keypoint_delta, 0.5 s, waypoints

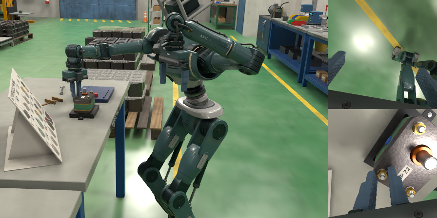R -403 515 1650, 0 100 0, 68 0 73, 18. L 42 329 1209, 1 100 -1, -58 1 81, 110. Base. Camera 623, 1 33 94, 100 -3 0

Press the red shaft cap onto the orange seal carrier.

R502460507500499499500499499 B500500500
